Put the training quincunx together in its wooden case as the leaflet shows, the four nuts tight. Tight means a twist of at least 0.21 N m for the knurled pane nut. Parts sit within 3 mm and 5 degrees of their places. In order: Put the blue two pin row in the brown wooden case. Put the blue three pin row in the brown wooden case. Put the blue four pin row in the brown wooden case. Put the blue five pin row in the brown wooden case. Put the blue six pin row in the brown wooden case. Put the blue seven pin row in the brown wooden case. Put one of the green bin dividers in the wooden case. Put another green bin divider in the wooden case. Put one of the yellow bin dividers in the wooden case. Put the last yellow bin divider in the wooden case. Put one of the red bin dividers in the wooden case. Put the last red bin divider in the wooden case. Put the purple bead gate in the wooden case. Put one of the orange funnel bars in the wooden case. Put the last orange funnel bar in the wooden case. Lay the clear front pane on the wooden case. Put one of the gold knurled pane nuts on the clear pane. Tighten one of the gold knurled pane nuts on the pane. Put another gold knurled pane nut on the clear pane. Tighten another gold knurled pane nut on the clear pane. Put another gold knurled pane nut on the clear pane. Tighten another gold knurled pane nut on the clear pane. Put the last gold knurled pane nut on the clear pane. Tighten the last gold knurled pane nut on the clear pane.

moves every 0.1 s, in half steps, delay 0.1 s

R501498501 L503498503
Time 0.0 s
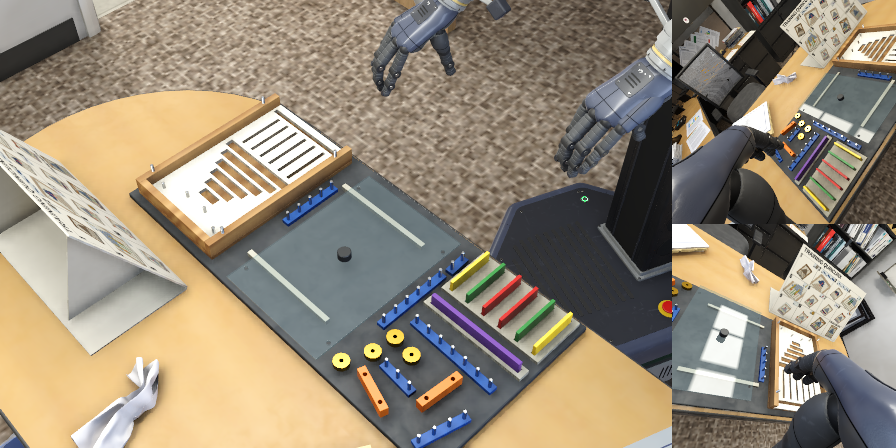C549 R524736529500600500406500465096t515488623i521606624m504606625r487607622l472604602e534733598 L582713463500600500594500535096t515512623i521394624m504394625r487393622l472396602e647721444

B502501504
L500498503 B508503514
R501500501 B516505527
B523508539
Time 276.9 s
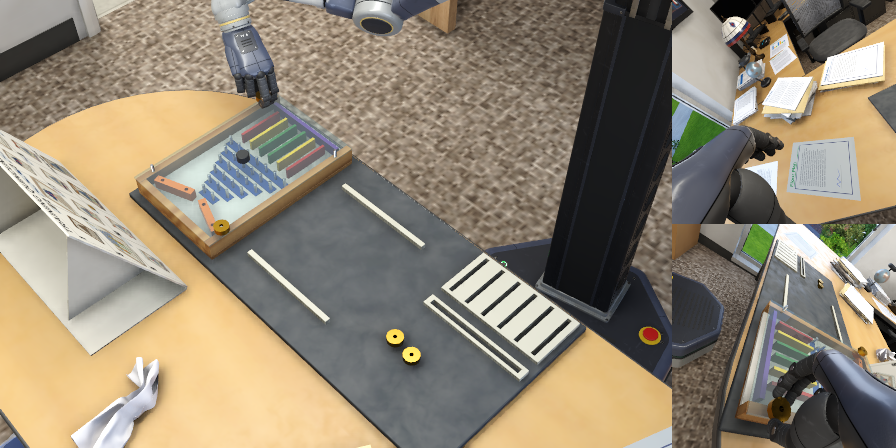C549 R454779572500600500544500410020t515529624i524564625m506563625r490540564l479539557e512737581 L624694407500600500558500582096t515512623i521394624m504394625r487393622l472396602e689703428

R501498501500552500500t501510497i499494498m500495498l500500498
R503500500500582500500r500500497l500500498
R503500500500602500500m500494498r500500497l500500498
R500498500499606501500t502512497l500501498e569566442
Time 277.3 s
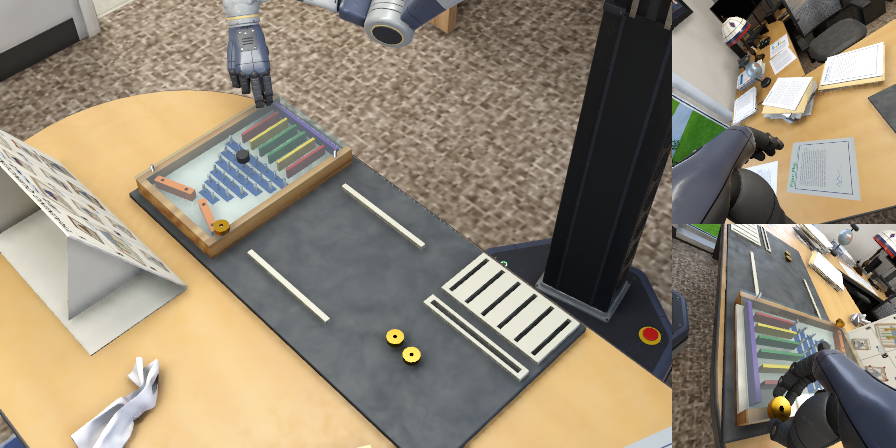C549 R454780572500600500505500400020t514529624i523564625m506563625r490540560l479539554e519744579 L624694407500600500558500582096t515512623i521394624m504394625r487393622l472396602e689702428

R500498500500608500500t503513497i499493499m500493498r500501498l500501498e559562417
R503500500500608500500t503515496i499492498m500492497e556552408
R503500500500608500500t503516496l500501499
R503500500501608499500r499501499l500501499
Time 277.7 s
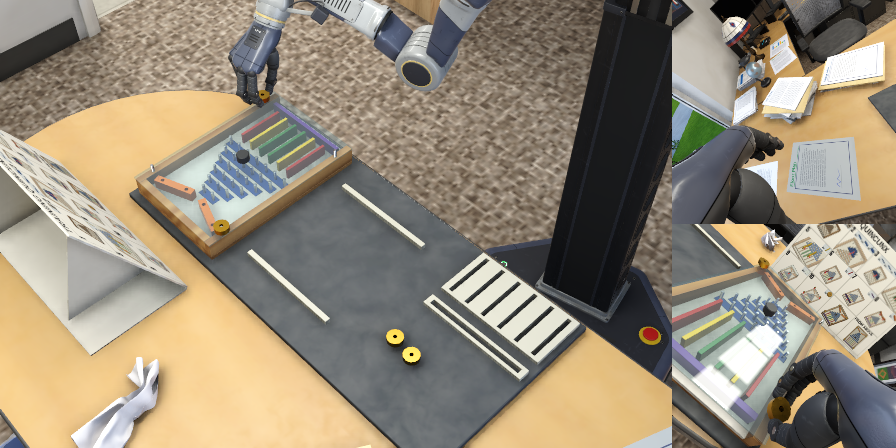C549 R454779572500600499430500429020t514529624i524564625m506563625r490541558l479541552e533757563 L624694407500600500558500582096t515512623i521394624m504394625r487393622l472396602e689702428

R503500500501608499500
R501500499500606500500
R500500500500604500500r500501499
R500500500501602499500e506502475
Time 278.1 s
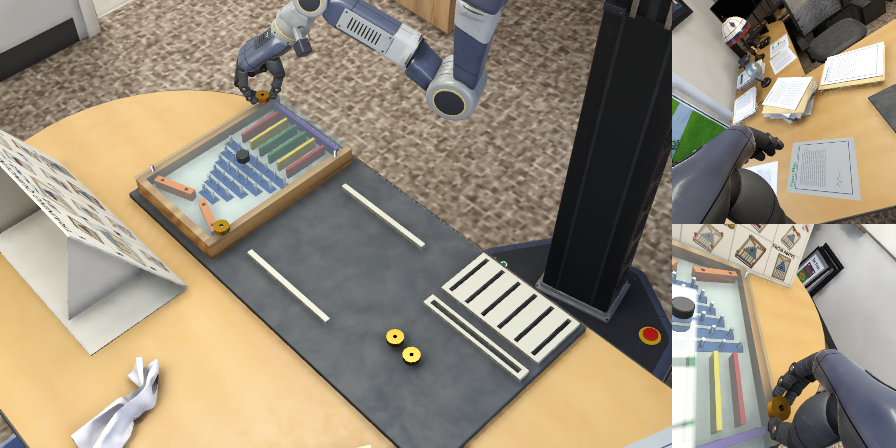C549 R454779572500600499400500504019t514530624i524564625m506564625r490541557l478542551e545762551 L624694407500600500558500582096t515512623i521394624m504394625r487393622l472396602e689702428

R500500500501602499500
R499500499500606500500
R500500500500608500500
R499500501501610499500
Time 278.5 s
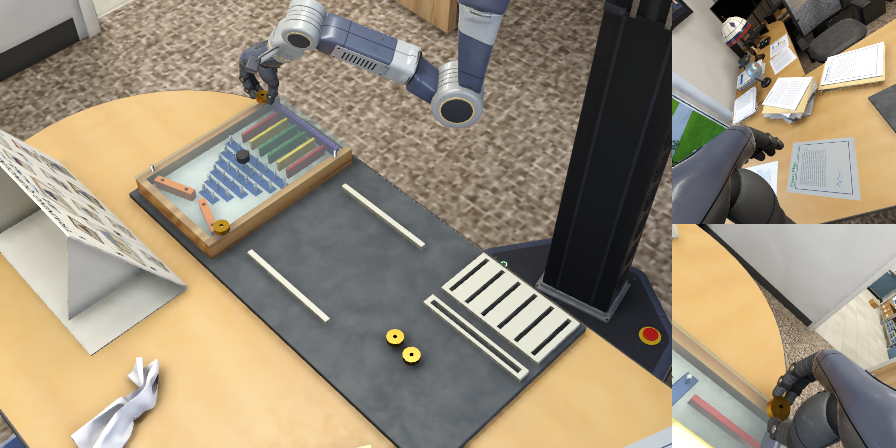C549 R454780572500600499426500567019t515530624i524564625m507563625r490542556l478542551e543762547 L624694407500600500558500582096t515512623i521394624m504394625r487393622l472396602e689702428

R499500501501602499500t501510497i499494498m500495498r500501500
R499500501500576500500t500503500i500499500m500499500r500501500
R500500500499542499500t500499500i500502500m500501500r500499500
R501498501499500499500t501498500i500503500m500503500r500499500
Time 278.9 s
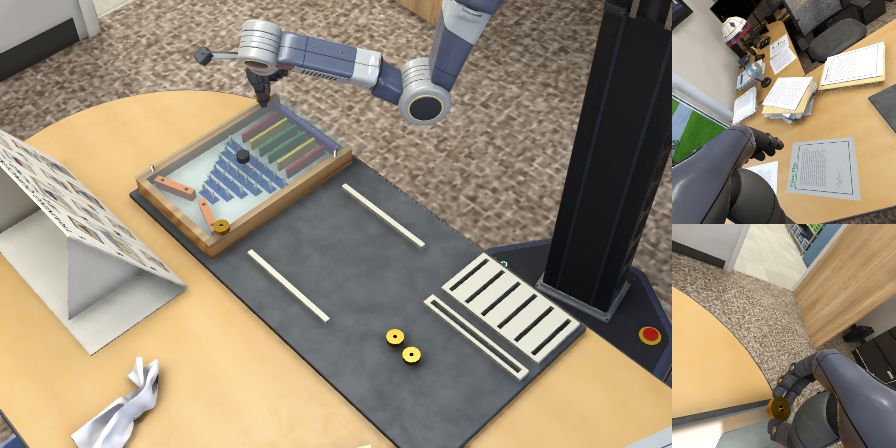C549 R454780572499600500500500600020t514528624i524564625m507564625r490543556l478542551e528757545 L624694407500600500558500582096t515512623i521394624m504394625r487393622l472396602e689703428

R501498501499460499500t501497500i500504500m500503500
R501500501500424500500t501495500i500505500m500506500r500500501l500500501
R501500501500400500500r500500503l500500503
R501500501500392500500r500499504l500499503
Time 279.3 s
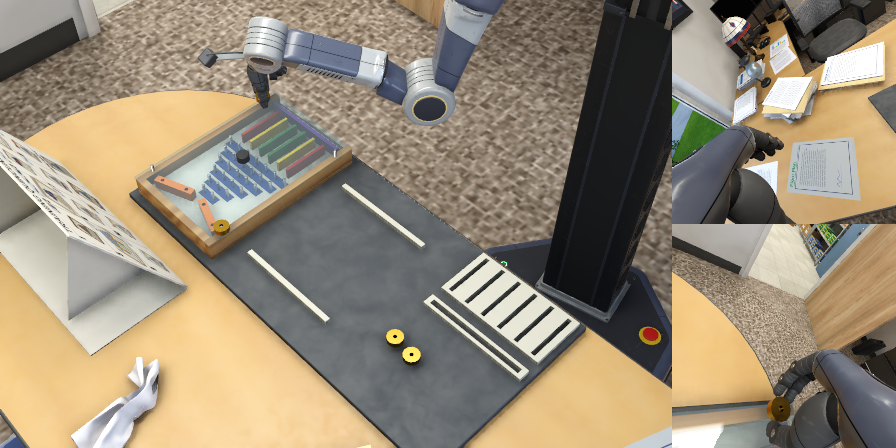C549 R454779572500600500475500597028t514525624i524569625m507568625r490542556l478542551e533759546 L624694407500600500558500582096t515512623i521394624m504394625r487393622l472396602e689703428

R501500501499392501500r500499507l501498505
R500498500499396501500l500499503
R500498500500398503500r500500504l500500503e517502512
R500500503500398503500r500500502l500500502
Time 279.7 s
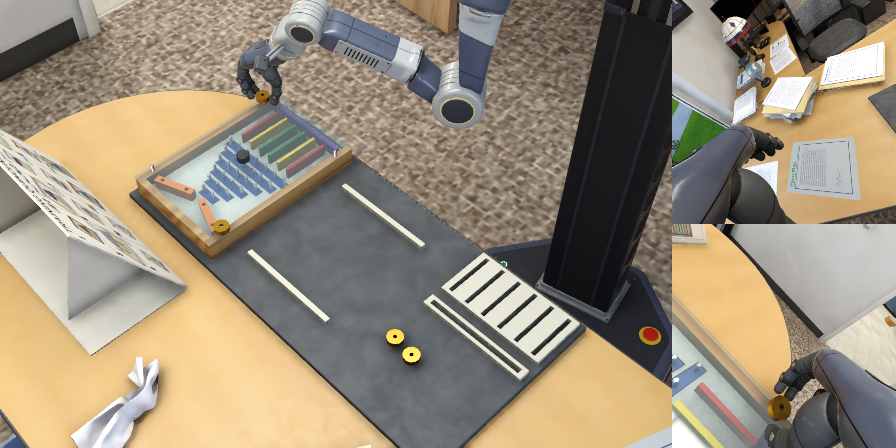C549 R454780571501600500417501556033t515522624i524571625m507571625r490540562l478540556e545762547 L624694407500600500558500582096t515512623i521394624m504394625r487393622l472396602e689702428

R501500504499396501500r500500502
R500498503499394501500
R500498503499392501500l501500501
R500498503497390500500
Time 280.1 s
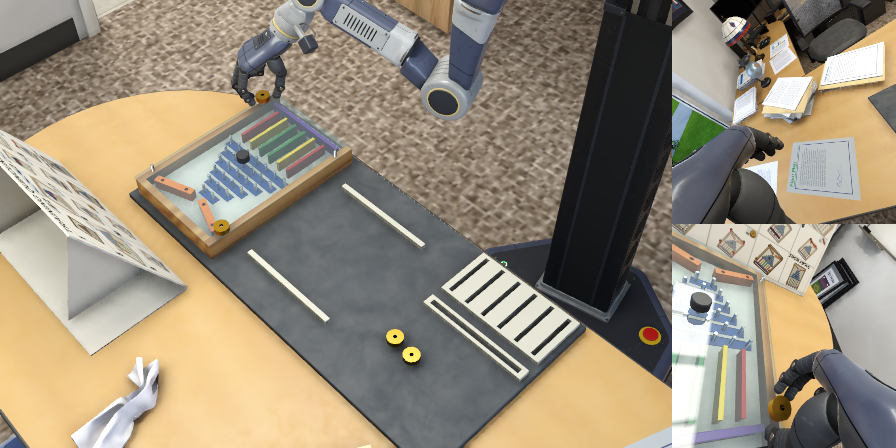C549 R454780572501600501404501471034t515522624i524571625m507571625r490540566l478540558e540761552 L624694407500600500558500582096t515512623i521394624m504394625r487393622l472396602e689703428

R500498503497390500500
R500498500497390500500l500499501e433456569
R501498501499392499500t500504500i500497500m500496500
R503498506500404500500t500505500i500495500m500495500
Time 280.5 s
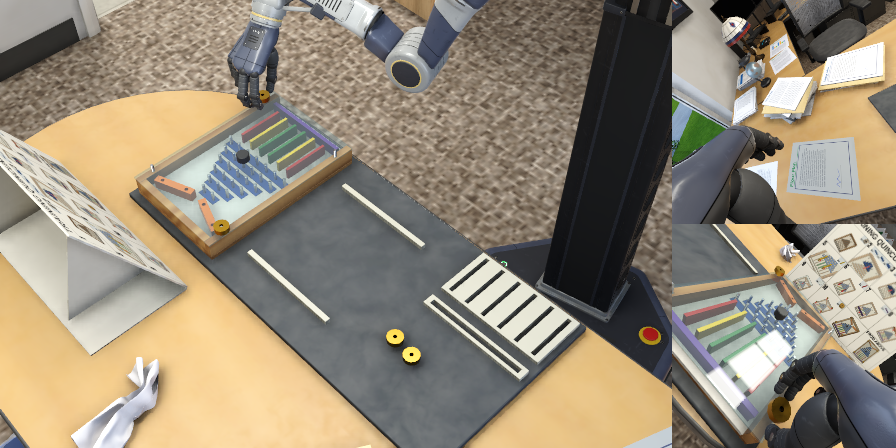C549 R454780571500600500458500409034t515522624i524571625m507571625r490541566l479540559e525753565 L624694407500600500558500582096t515512623i521394624m504394625r487393622l472396602e689703428

R500498503499418501500t500505500m500495500e451452538
R500498500500426500500t500505500i500495500m500495500e464450546
R501498501500440500500t500504500i500495500m500495500e475452549
R503498503499456499500t500499500i500495500m500499500e482460539
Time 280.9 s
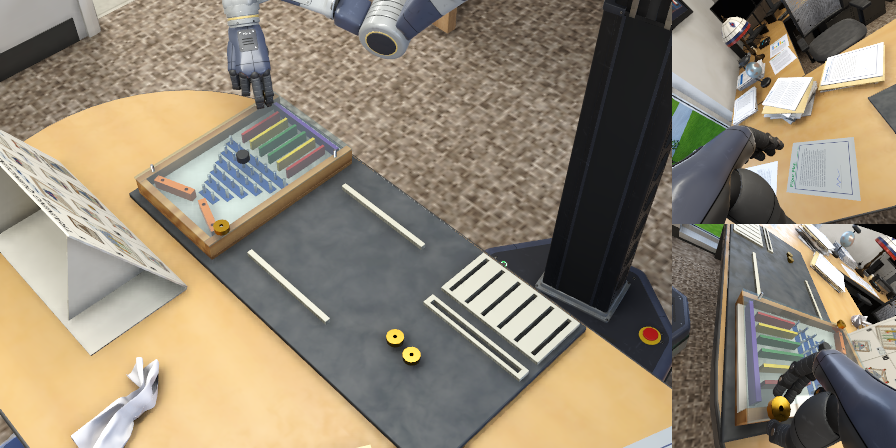C549 R454779572500600500523500403023t515527625i524566625m507566626r490541566l479539560e514742576 L624694407500600500558500582096t515512623i521394624m504394625r487393622l472396602e689702428

R503498503500476500500t500503499i499499500m500497499
Rt500511497i499497498m500494497r500500498l500501498
R501500501t501517495i499494497m499491496r500500497l501500497
Rt501517495i499492498m499490496l501500497
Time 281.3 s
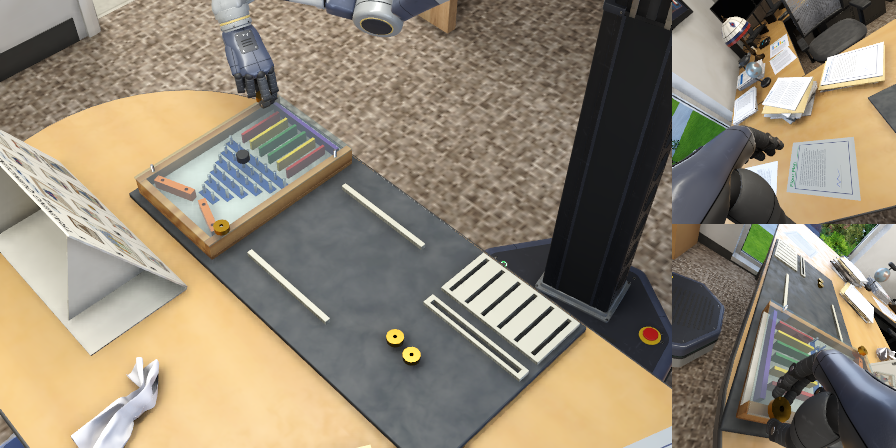C549 R454779572500600500543500410021t515529624i524564625m507565626r490541566l479539559e512737581 L624694407500600500558500582096t515512623i521394624m504394625r487393622l472396602e689703428

R501498501500502500500t500512497i499495499m499493497r500500497l501501497
R500498500500518500500t500511497r500500497l501500497
R500498500499540501500r500500497l500500498
R500500500499570501500r500500497l500500498
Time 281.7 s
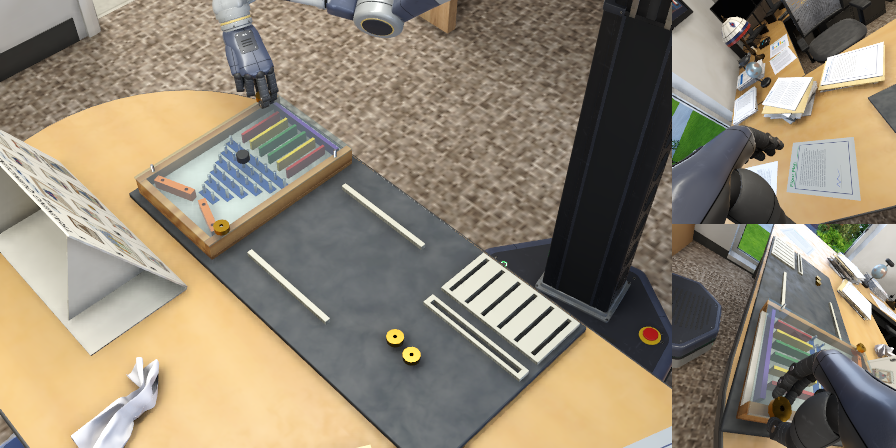C549 R454780572500600500538500407019t515530624i524563625m506565625r490540562l479540555e513738581 L624694407500600500558500582096t515512623i521394624m504394625r487393622l472396602e689702428

R500500500500596500500t500513496m500492497r500500497l500500498
R500498497500608500500t500512497l500501498
R499498499500608500500t500513496i499494498r500501498l500501498e565562432
R499498499499608501500t500516495i499494498m500492497e556554411
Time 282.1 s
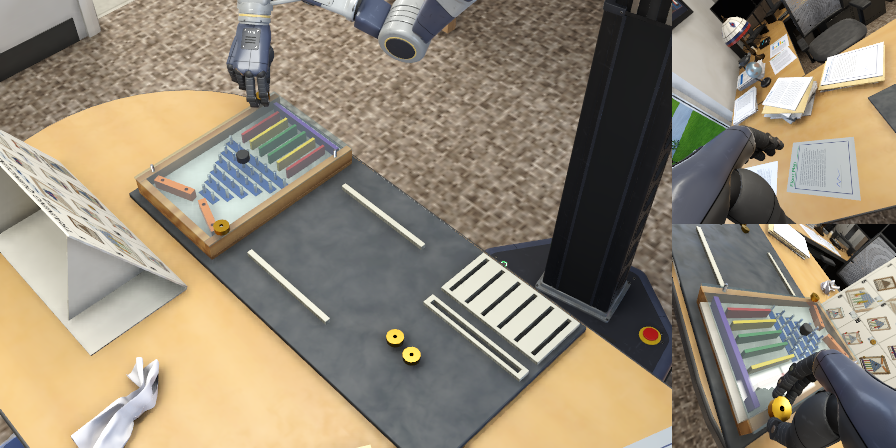C549 R454780572500600500472500404019t515529624i524563625m506564625r491540558l479540553e526750575 L624694407500600500558500582096t515512623i521394624m504394625r487393622l472396602e689702428

R500500500500608500500t500517495m500491497r499501499l500501499
R500500500501608499500r499501499
R500500500501608499500
R500500500501606501500
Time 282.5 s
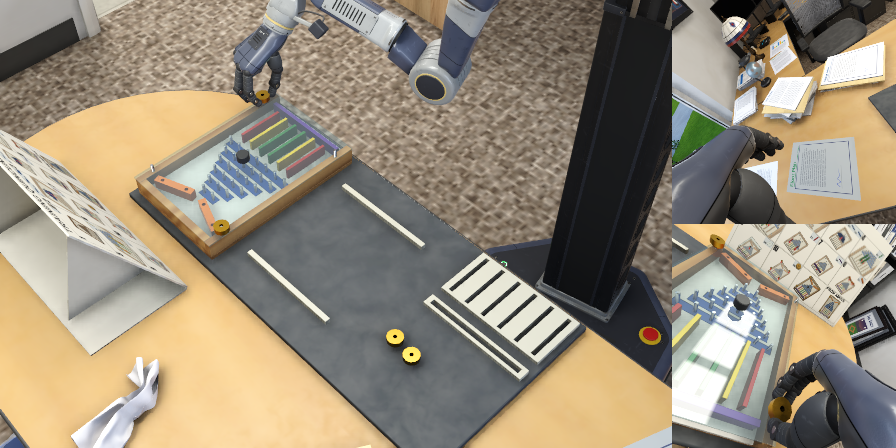C549 R454780571501600500410501456019t515529624i524562625m506564625r490541557l478541551e539760558 L624694407500600500558500582096t515512623i521394624m504394625r487393622l472396602e689702428

R500500503501604501500r500501499
R500500503500604500500e514506468
R500500503500604500500
R501500501500606500500
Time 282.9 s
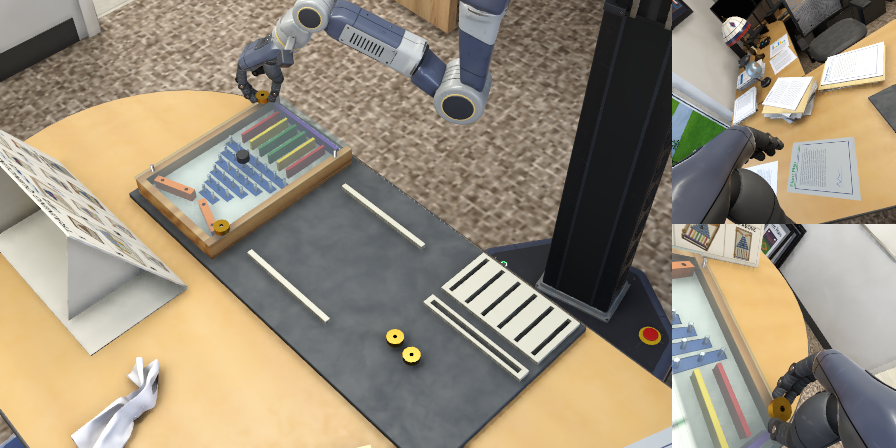C549 R454780571500600500406500534019t514530624i524563625m507565626r490542556l478541551e547762549 L624694407500600500558500582096t515512623i521394624m504394625r487393622l472396602e689703428

R500500503500608500500
R500500503500610500500
R501500504500608500500t502513496m499491496
R501500504501588499500t501506499i500498500m500496499
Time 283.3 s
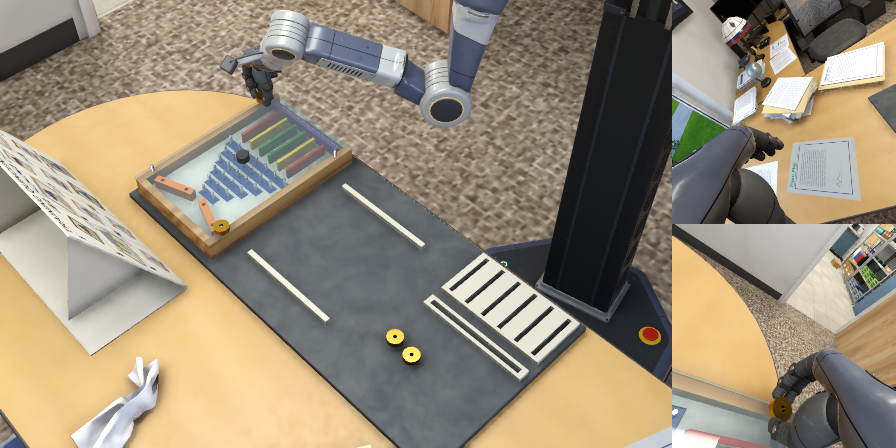C549 R454780571500600500451500587019t514530624i524563625m507565626r490542556l478541551e536760547 L624694407500600500558500582096t515512623i521394624m504394625r487393622l472396602e689702428

R501498501500558497500t499500500i500501500m500501500
R501498501499516499500t499499500i500502500m500502500
R503500503499476501500t500497500i500503500m500503500
R504498502499438501500t500496500i500504500m500504500
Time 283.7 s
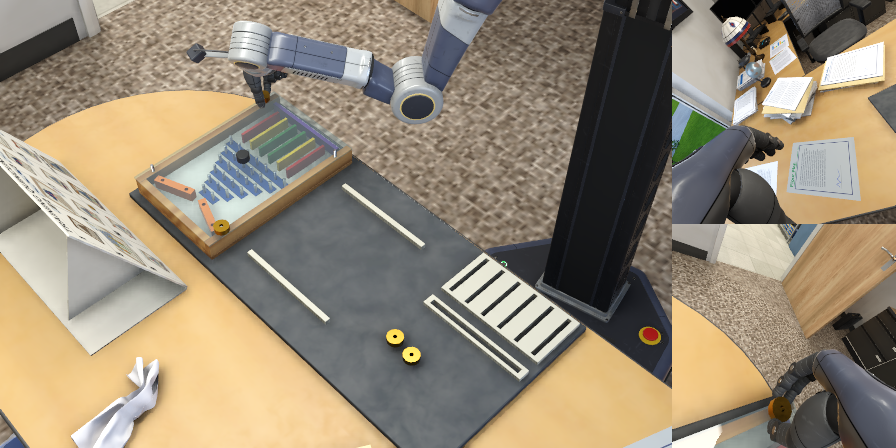C549 R454780571500600500505500600022t514529624i524564625m507566626r490542556l478541551e526757545 L624694407500600500558500582096t515512623i521394624m504394625r487393622l472396602e689703428

R503498500500408500500t500495500i500505500m500505500r500500503l500500502
R500500500500394500500i500504500r500499504l500499503
R500500500500390500500t501498500i500503500r500497504l501498506
R501498501499394501500r500499505
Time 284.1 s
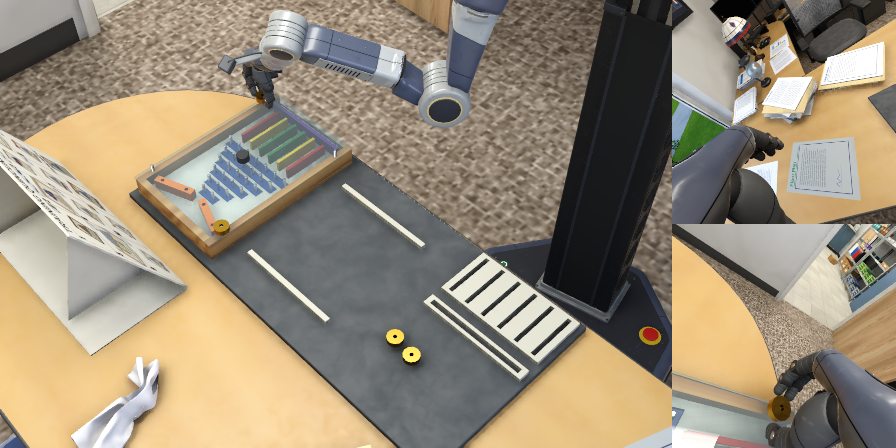C549 R454780571501600500445501583032t514523624i524569625m506571626r490542559l478541553e540761547 L624694407500600500558500582096t515512623i521394624m504394625r487393622l472396602e689702428

R500498503500398503500r500499505l500500503
R500498503500398503500r500500504l500500502
R500498503499398501500l500500502e481496524
R500500503499396501500
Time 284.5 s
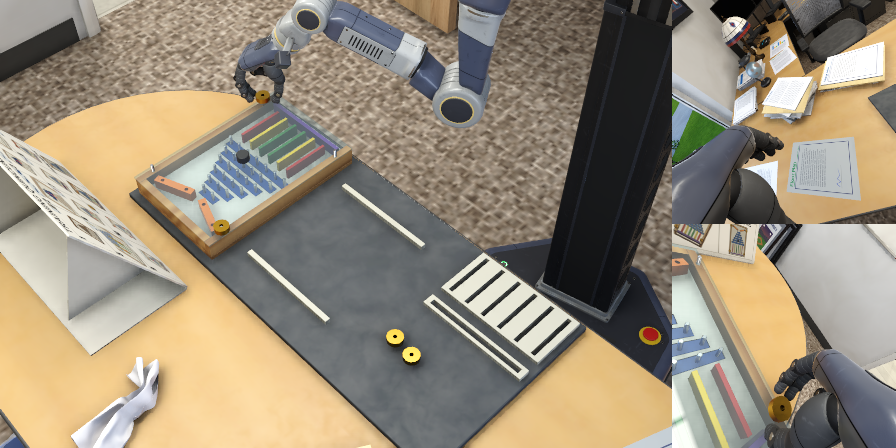C549 R454780571501600501404501528034t515522624i524571625m506572626r490540564l478540557e546762548 L624694407500600500558500582096t515512623i521394624m504394625r487393622l472396602e689702428

R500500503499392501500r500500501
R500498503497390500500
R500498503497392500500
R499498501497392500500
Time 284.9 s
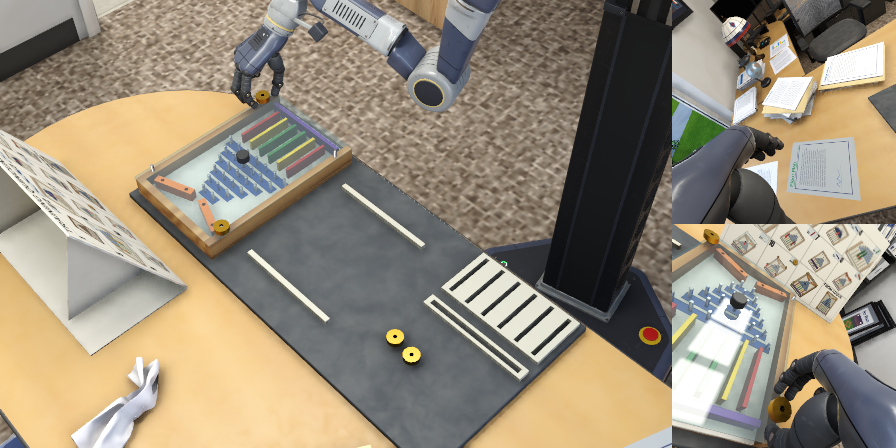C549 R454780571500600501419501441034t515522624i524571625m506572626r490540566l478540559e534759557 L624694407500600500558500582096t515512623i521394624m504394625r487393622l472396602e689703428

R500498503499390501500e433450569
R503498503500398500500t500505500i500496500m500494499
R503498503500414500500
R500496500500422500500t500505500i500496500m500494500e455452540
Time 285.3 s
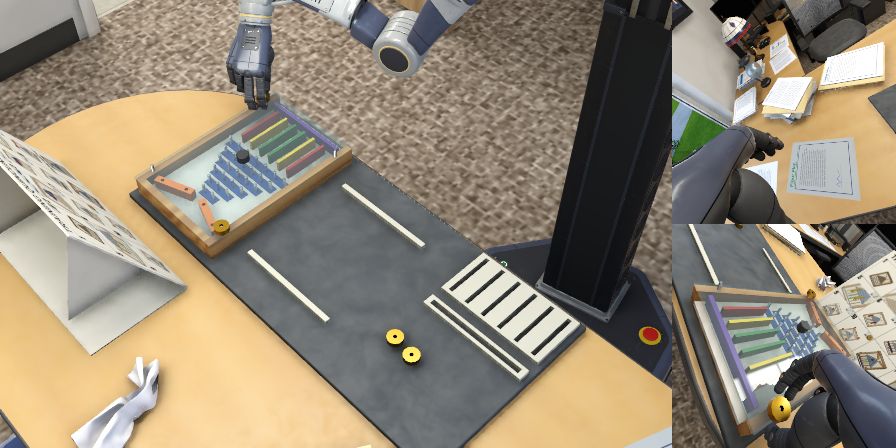C549 R454780572500600500479500402034t515523624i524571625m506572626r490540566l478540559e520749570 L624694407500600500558500582096t515512623i521394624m504394625r487393622l472396602e689703428

R500498500500434500500t500504500i500496500m500495500e469450549
R501500501499448499500t499500500i500496500m500495500e478454543
R503500503499468499500i500496500m500495500
R503498503500488500500t500502500i499500500m500499500
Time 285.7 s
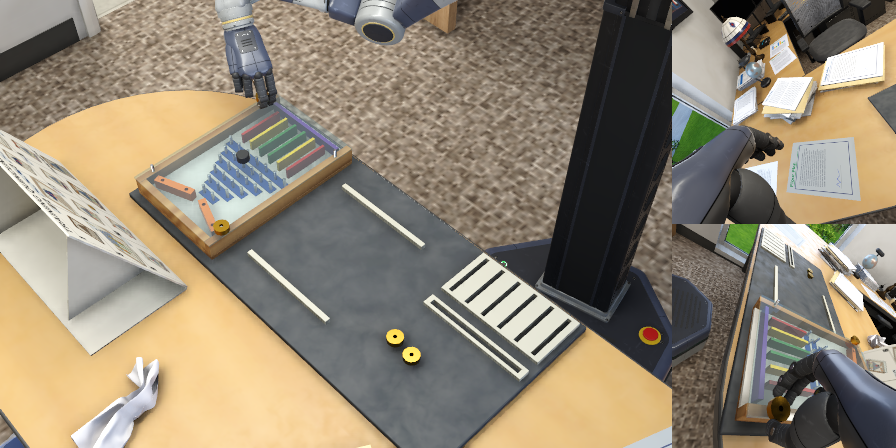C549 R454780572500600500538500408022t515527625i524565625m506564625r490540566l478540559e512738579 L624694407500600500558500582096t515512623i521394624m504394625r487393622l472396602e689702428

Rt501509498i499497499m500497498r500500499l500500499
Rt501516496i499494498m500494497r500500497l500500497
Rt501518494i499492497m500492496l501500497
R501500501500512500500t502516495r500500497e510504507
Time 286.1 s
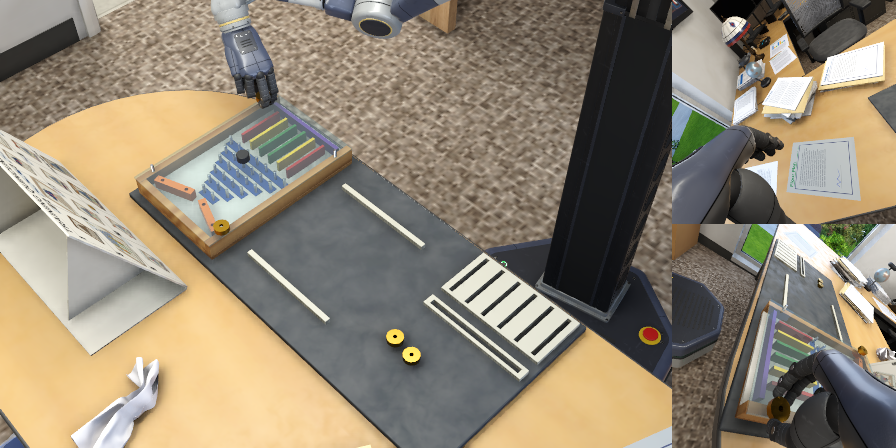C549 R454780572500600500543500410020t515529624i524564625m506563625r490540565l478540558e511737580 L624694407500600500558500582096t515512623i521394624m504394625r487393622l472396602e689703428

R503500503500530500500t502516495i499491497m499490496r500500497l501501498
R504500502500558500500m499491497l501501498
R503500500500588500500i498491498r500500497l500500498
R503500500500606500500l500500498
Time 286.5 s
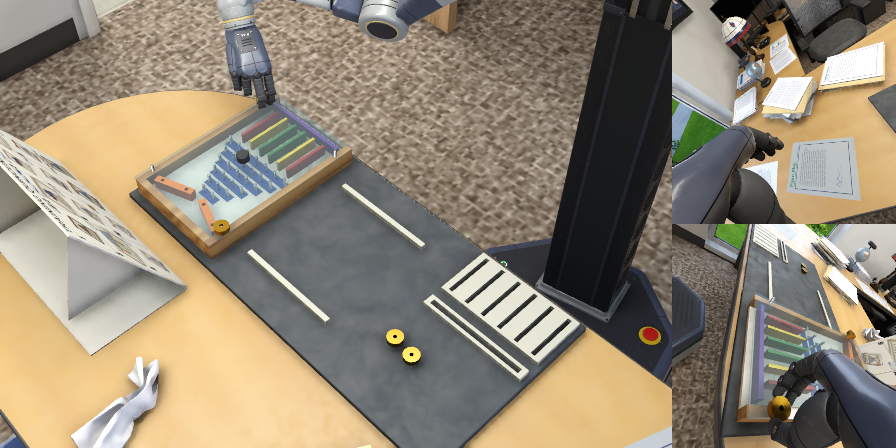C549 R454780572501600500521500402019t514529624i524564625m506563625r490540561l479540555e516741580 L624694407500600500558500582096t515512623i521394624m504394625r487393622l472396602e689702428

R501498499499610501500r500501497l500500498e572568437
R501498499500610503500e562562411
R501500501500612500500i499492498r500501498l500501498e556552402
R501500501501612499500
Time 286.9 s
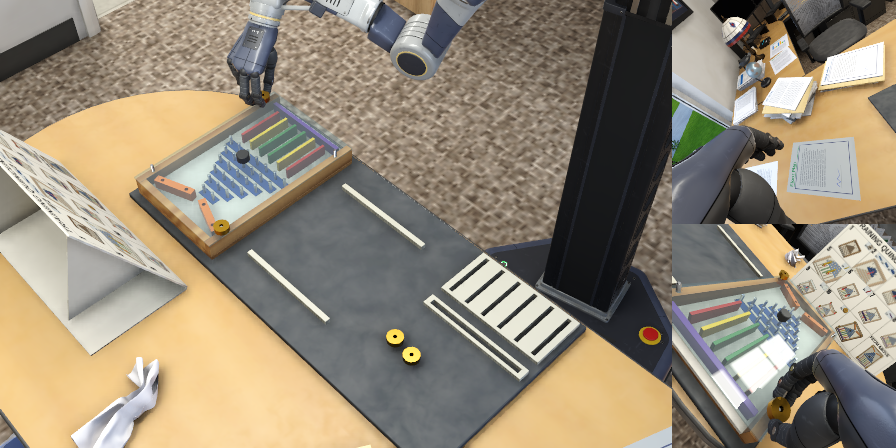C549 R454780571500600500444500417019t514528624i523563625m506562625r490541558l479540553e531755568 L624694407500600500558500582096t515512623i521394624m504394625r487393622l472396602e689702428

R503500500501610499500
R503500500500610500500t504518495r499501499l500501499
R501500501500608500500
R501500501501606501500
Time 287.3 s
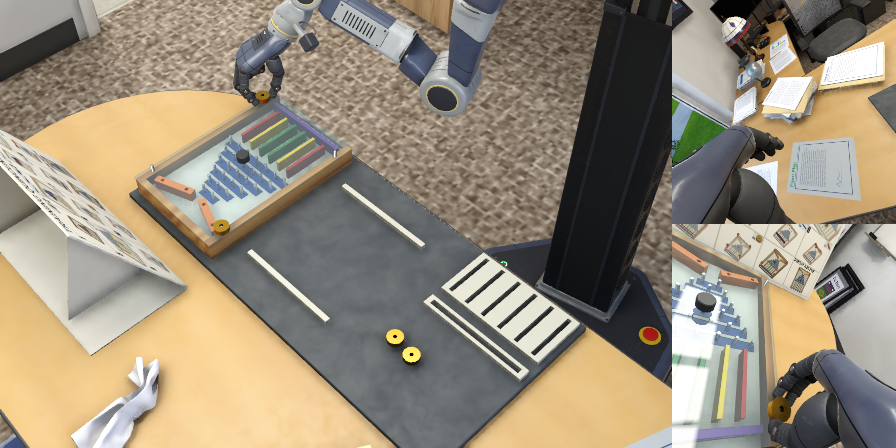C549 R454780572501600500401501487019t513529624i524563625m506562625r490541557l478542551e543761553 L624694407500600500558500582096t515512623i521394624m504394625r487393622l472396602e689702428

R503500500501604501500t504517495r500502499e508502473
R501500499500606500500
R500502500500608500500
R500500500501610499500
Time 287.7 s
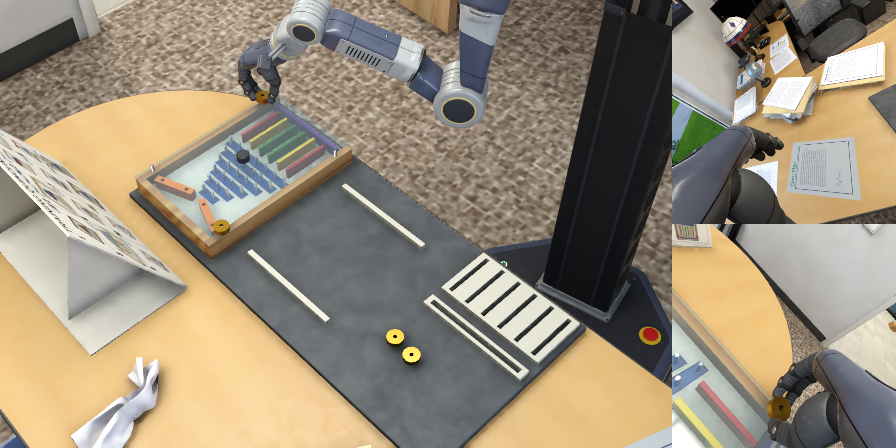C549 R454780572500600499422501562019t514529624i524564625m506563625r490543556l478542551e545762547 L624694407500600500558500582096t515512623i521394624m504394625r487393622l472396602e689702428

R500500500501612499500
R499500501500598500500t502509498i499495499m500495498
R500500500500572500500t500501500i500499500m500499500
R501500501501536499500t500499500i500501500m500501500
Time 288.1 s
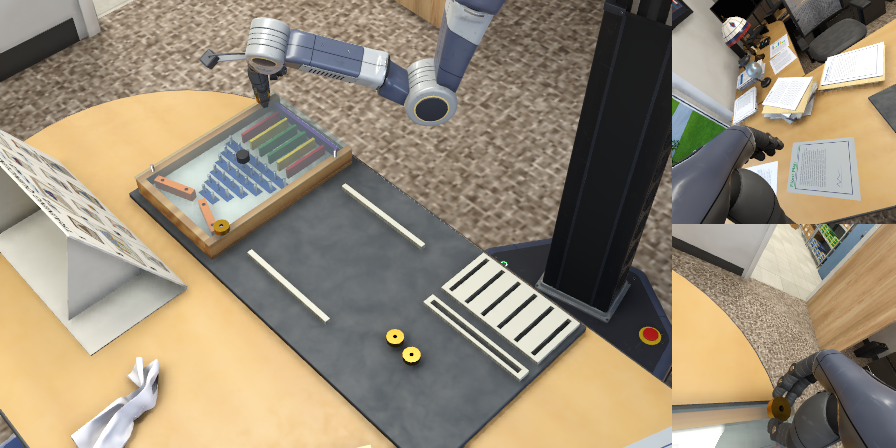C549 R454780572500600499490500599019t514529624i524564625m506563625r490543556l478542550e530758545 L624694407500600500558500582096t515512623i521394624m504394625r487393622l472396602e689703428

R501500501500494500500t501498500i500503500m500502500
R501500501500454500500t501497500i500504500m500503500
R501500501500418500500t501494500i500506500m500507500r500499502l500499501
R501498501500398500500t500496500m500508500r500498504l500499503
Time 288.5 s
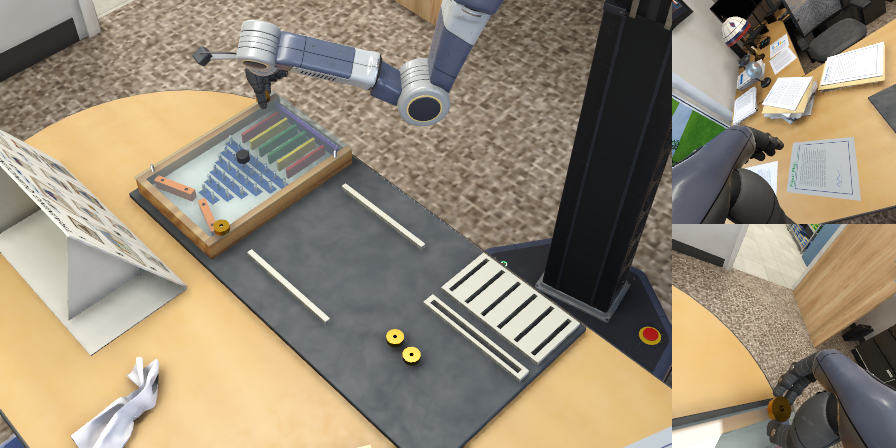C549 R454780572500600500488500599025t514526624i524567626m506565626r490543556l478542550e530758545 L624694407500600500558500582096t515512623i521394624m504394625r487393622l472396602e689703428

R501498501500392500500m500505500r500497505l501498506
R501498501499392501500m500501500r500499506l501499504
R501498501499398501500t501500500
R500500503499400501500r500501503l500500502e512500513
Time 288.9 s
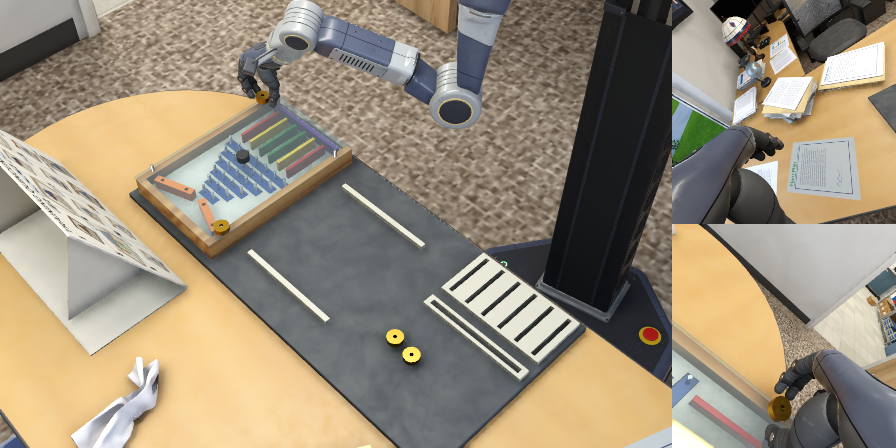C549 R454780571501600500427501568034t514522624i524571626m506572626r490541560l478540555e545762547 L624694407500600500558500582096t515512623i521394624m504394625r487393622l472396602e689702428

R501500504499398501500r500500502
R501500504499396501500r500500502
R500498503499394501500l500500502
R500498503499392501500r500499501
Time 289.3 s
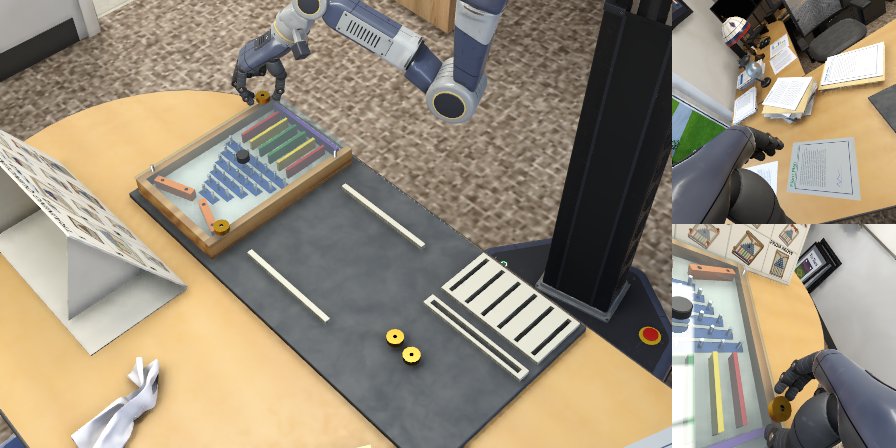C549 R454780571501600500400501497034t515522624i524571626m506572626r490541564l478540557e543761551 L624694407500600500558500582096t515512623i521394624m504394625r487393622l472396602e689702428

R501500504499392501500r500499501
R501500504497390500500l501499501
R501498501499390499500e432454570
R501496501500394500500t500505500i500494500m501494500
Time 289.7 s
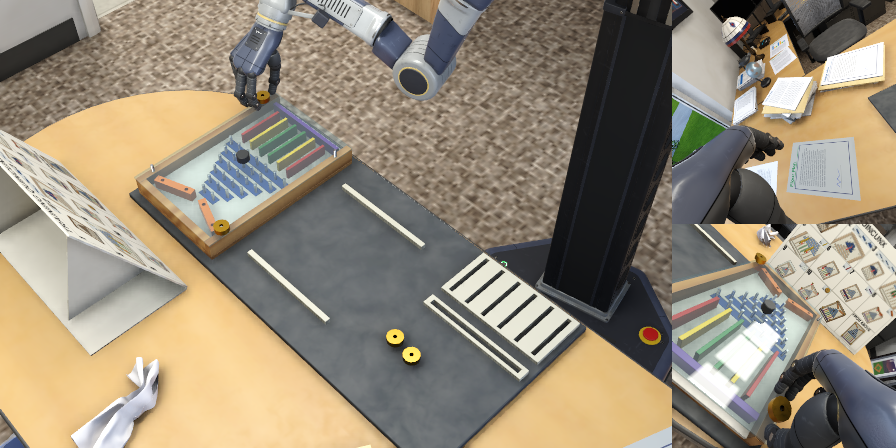C549 R454780572500600500443500418034t515522624i524571626m506572626r490540566l478540559e528755562 L624694407500600500558500582096t515512623i521394624m504394625r487393622l472396602e689703428

R501498504500408500500
R501498501499420499500i500494500m500494500e450452537
R500498500500428500500t500504500i500494500m500494500e464452546
R500498503500442500500t500504500i500494500m500497500e476454548
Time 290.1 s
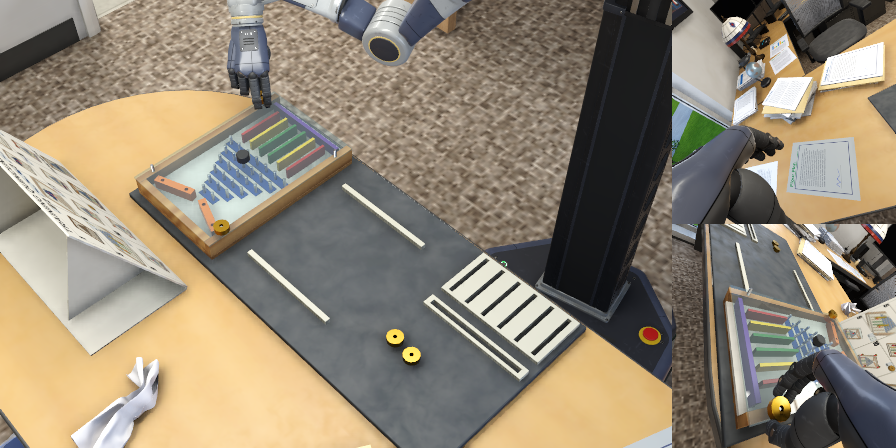C549 R454780572500600500512500401024t515527624i524566626m507566626r490540566l479539560e515745573 L624694407500600500558500582096t515512623i521394624m504394625r487393622l472396602e689703428

R503498503500460500500t500502499i500498499m500499499e484464535
R503498503500480500500t500508498i499495498m500496498r500500498l500500499
Rt501514496i498493497m500492496r500500497l500500497
Rt501516495i498491497m500490496l501500497
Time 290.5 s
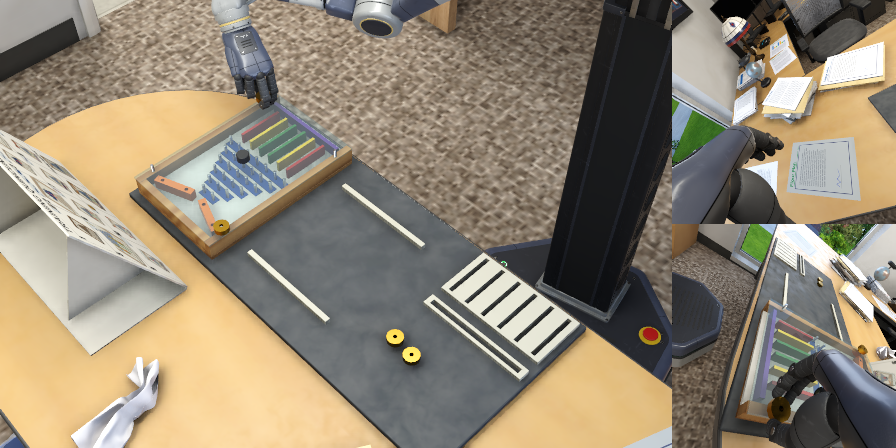C549 R454780572500600500543500410021t516528624i524564626m506565626r490540566l479539559e512737580 L624694407500600500558500582096t515512623i521394624m504394625r487393622l472396602e689702428

Rr500500497
R501498501499506501500t500510497i499493498m499492497r500500497l501501498
R501498501499522501500l500500498
R501498501500546500500r500500497l500500498
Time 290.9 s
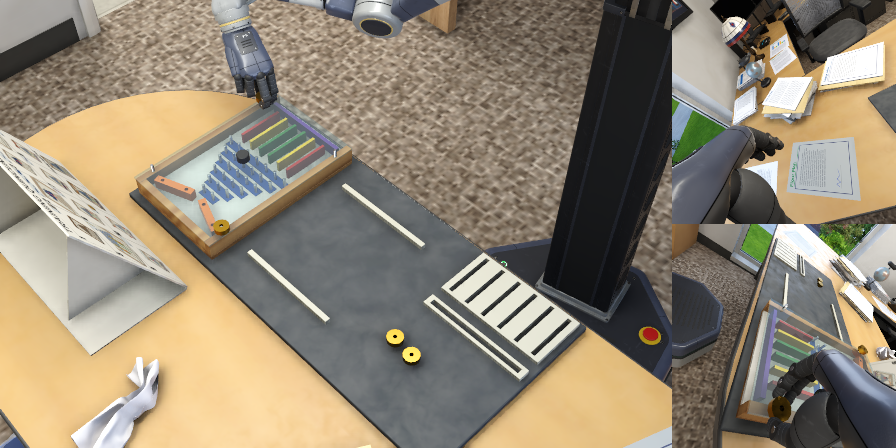C549 R454780572500600500542500409019t515529624i524563625m507564625r490540562l479539556e512737580 L624694407500600500558500582096t515512623i521394624m504394625r487393622l472396602e689702428

R501498501500576500500l500500498
R501498501500600500500t501511497r500501497l500501498
R500498500500608500500t501512497l500501498
R500498500500608500500t502514497i499492498m500491497l500501498e564560428
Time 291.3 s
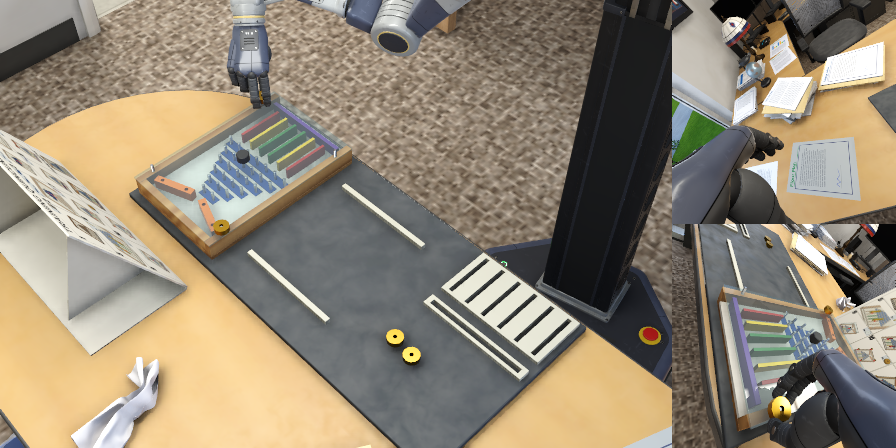C549 R454780572500600500489500401020t515529624i524563625m506564625r490540559l479540553e522747577 L624694407500600500558500582096t515512623i521394624m504394625r487393622l472396602e689702428

R500498500500608500500t502516496m500490497r500501499e556554411
R500500500500608500500l500501499
R503500500500608500500m500491496r499501499
R503500500500608500500r499501499
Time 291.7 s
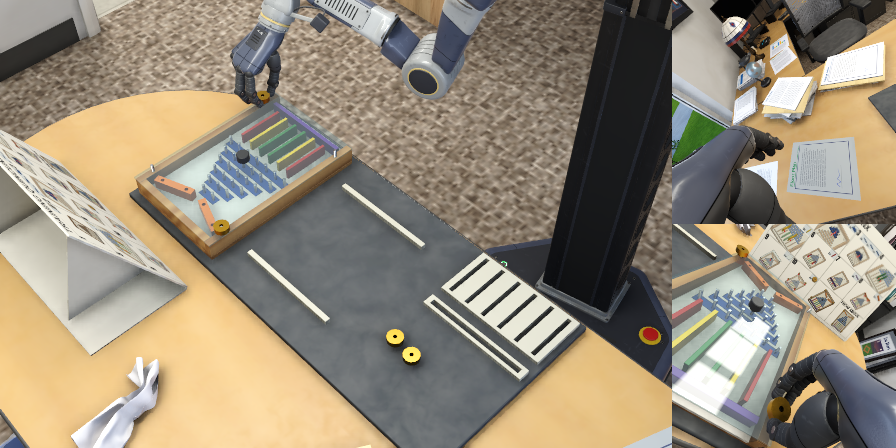C549 R454780572500600500419500442019t515529624i524562625m506563626r490541557l478541551e536759560 L624694407500600500558500582096t515512623i521394624m504394625r487393622l472396602e689702428

R501500501500606500500
R500500500500604500500
R501500499501602499500e508502468
R500500500501602499500
